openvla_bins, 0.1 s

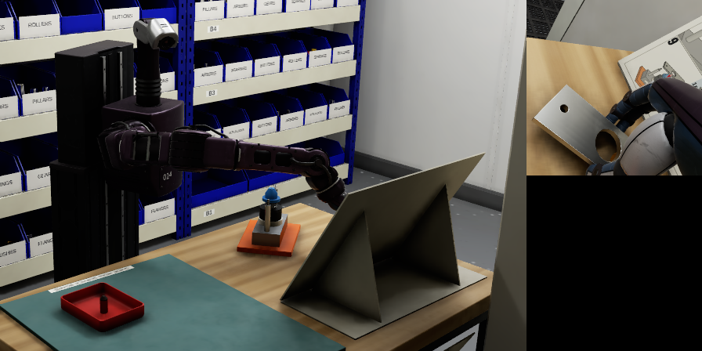R 197 144 1948, -4 95 31, 99 8 -13, 39, tips 13 12 105, 20 63 105, 5 63 105, -8 34 50, -18 33 46. Base. Camera 759, 4 -95 -31

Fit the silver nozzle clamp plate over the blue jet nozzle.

127 123 127 128 128 128 77 128 128 128 128 128 128 128 128 128 128 129 127 128 129 127 128 128 128
